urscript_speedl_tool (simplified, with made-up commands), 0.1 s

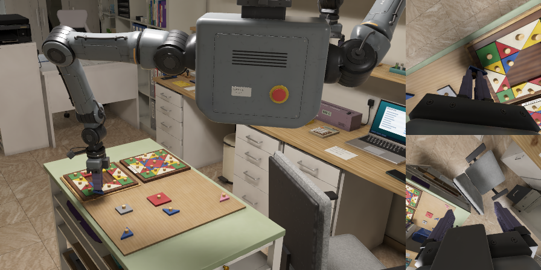R 459 336 1579, 0 100 0, 99 0 -17, 94. L -372 797 1391, -1 100 0, 3 0 100, 11. Base. Camera 866, 1 39 92, 100 -2 0

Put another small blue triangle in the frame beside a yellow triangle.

right: speedl(in_tool([0.000, 0.000, 0.000, 0.00, 0.00, 0.00]), a=5)
right: rq_move(0)
left: speedl(in_tool([0.089, 0.145, 0.001, 0.00, -0.04, 0.73]), a=5)
left: rq_move(255)
set_base([0.000, 0.000, 0.00])
